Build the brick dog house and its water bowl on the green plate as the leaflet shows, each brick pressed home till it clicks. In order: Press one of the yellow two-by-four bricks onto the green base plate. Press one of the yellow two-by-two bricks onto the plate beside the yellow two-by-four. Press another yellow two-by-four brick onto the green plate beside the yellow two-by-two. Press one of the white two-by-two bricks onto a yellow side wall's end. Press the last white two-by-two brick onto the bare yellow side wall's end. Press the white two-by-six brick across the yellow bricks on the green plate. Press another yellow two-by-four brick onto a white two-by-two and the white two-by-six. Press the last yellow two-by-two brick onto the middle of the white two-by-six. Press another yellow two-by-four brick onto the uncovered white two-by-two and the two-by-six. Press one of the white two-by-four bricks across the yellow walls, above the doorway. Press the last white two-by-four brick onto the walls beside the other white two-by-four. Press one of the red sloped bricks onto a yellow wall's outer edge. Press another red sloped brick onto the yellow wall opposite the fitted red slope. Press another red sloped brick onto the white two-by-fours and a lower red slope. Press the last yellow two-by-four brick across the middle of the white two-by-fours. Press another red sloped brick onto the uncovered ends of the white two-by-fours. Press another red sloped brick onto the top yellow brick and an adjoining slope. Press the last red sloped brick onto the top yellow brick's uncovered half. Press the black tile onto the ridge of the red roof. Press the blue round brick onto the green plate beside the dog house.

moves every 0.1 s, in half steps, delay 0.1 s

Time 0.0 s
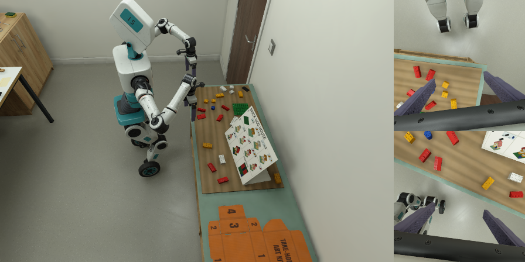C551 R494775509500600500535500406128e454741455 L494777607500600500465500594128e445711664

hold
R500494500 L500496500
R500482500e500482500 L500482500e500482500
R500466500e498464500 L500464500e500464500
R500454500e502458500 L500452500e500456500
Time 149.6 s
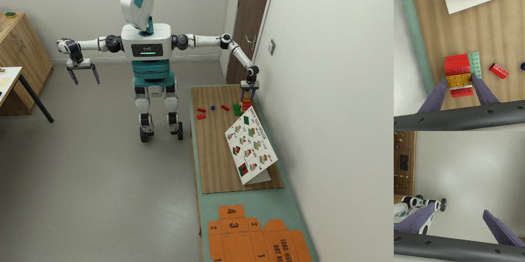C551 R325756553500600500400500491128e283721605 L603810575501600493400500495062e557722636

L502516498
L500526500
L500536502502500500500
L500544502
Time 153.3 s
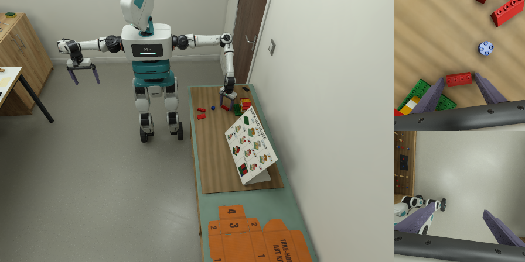C551 R325756553500600500400500491128e283722605 L566832578500600500423500564067e557721638

L500498500500500500490
L500498500500500500490
L500500498500500500490
hold
hold
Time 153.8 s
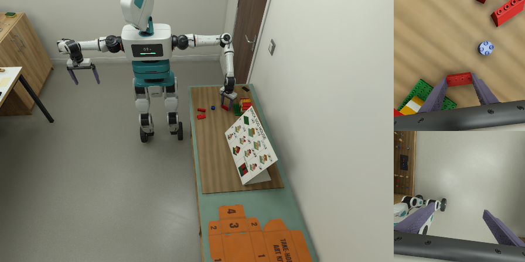C551 R325756553500600500400500491128e283722605 L566832578500600500423500564062e557721638

hold
hold
L500470500
L500438500
L500410502
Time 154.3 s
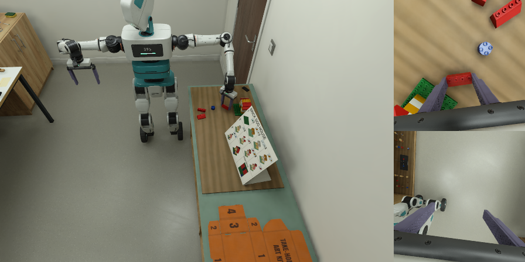C551 R325756553500600500400500491128e283722605 L566827577500600500423500564062e556720639

L500394502500496500500
L508390502500484500500e490472537
L522396504502470502500
L557420510502458502500
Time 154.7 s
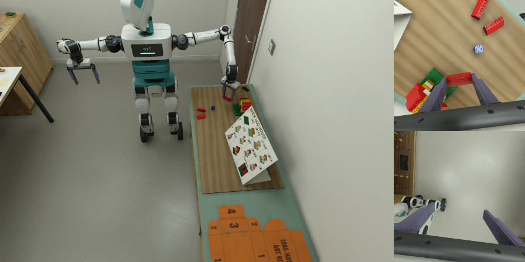C551 R325756553500600500400500491128e283722605 L567804578500600499418501557062e554712647

L589446514500454500500
L603460515500454500500
L607466516500454498500
L603484515500452498500
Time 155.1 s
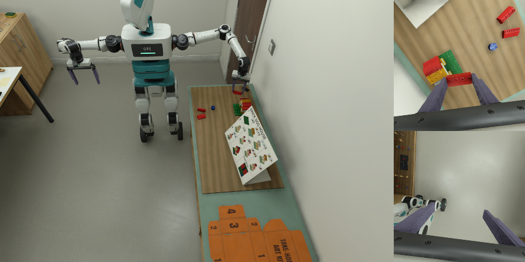C551 R325756553500600500400500491128e283721606 L587792581499600500403499526062e554711648

L593508515500454498500
L557552510500468498500
L522588504501482496500
L504582501501492496500
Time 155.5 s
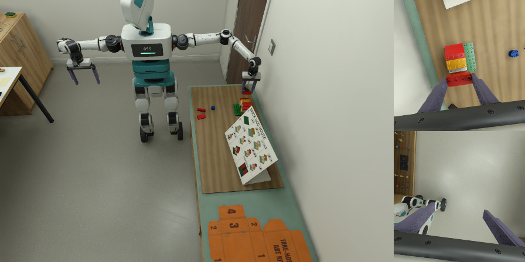C551 R325756553500600500400500491128e283721606 L602798583499600499400499497062e556716641

L498556500
L500532500
L500516500
hold
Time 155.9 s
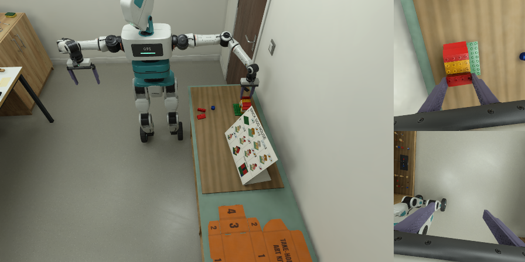C551 R325756553500600500400500491128e283721606 L603809583500600500400500495062e556719639

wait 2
L500500500
hold
L501504496
L501508494500502500500
L501506496
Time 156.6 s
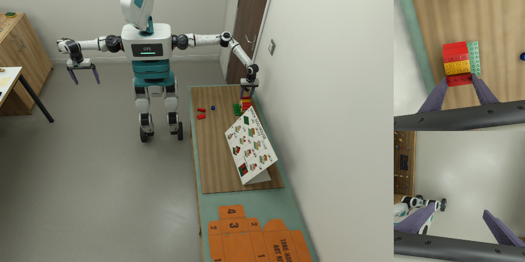C551 R325756553500600500400500491128e283721606 L602810583500600500400500495062e557720638

L500504498
hold
L500504500
L500514500
L500526500
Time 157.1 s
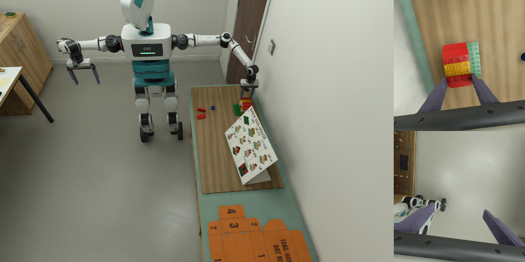C551 R325756553500600500400500491128e283721606 L603810583500600500400500496062e557720638

L500536500
L500544500
L500542500
hold
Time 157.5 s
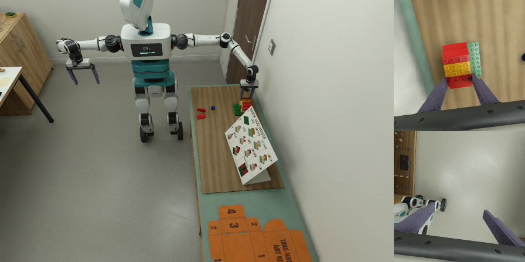C551 R324756553501600500400500491128e283721606 L603811582500600498400500496062e557721637

hold
L500522500
L500506502504500501513
L500502502
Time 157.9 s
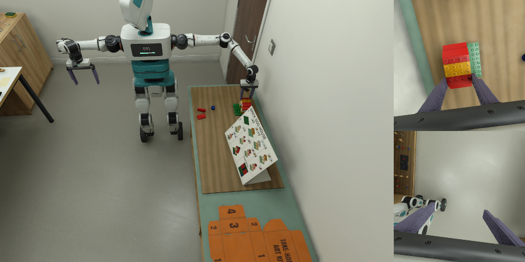C551 R324756553500600500400500491128e283721606 L603811582501600498400500496062e557721637

hold
hold
L500500500
hold
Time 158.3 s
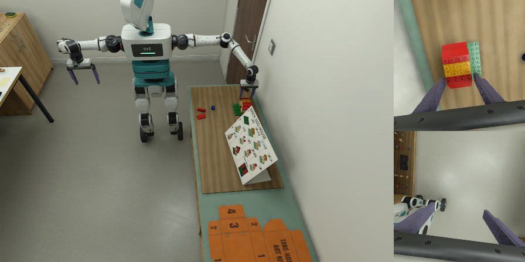C551 R325756553500600500400500491128e283721605 L603811583500600500400500496075e557721637

L500494500
L498470500
L492446498500502500506
L458446495500504500500
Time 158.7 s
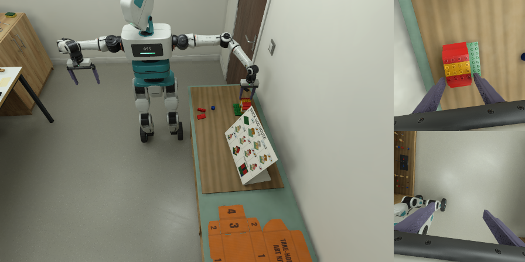C551 R325756553500600500400500491128e283721606 L602807582500600500400500496075e556718639

L423462488500506500500e492470537
L403492486500510500500
L395520487500510502500
L391536486502510502500
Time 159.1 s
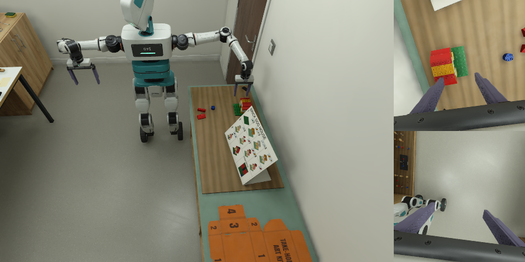C551 R325756553500600500400500491128e283721605 L588801580501600500400501501081e555713645

L391538484502512502500
L391536486500512502500
L393536486500512502500
L393536484500512502500
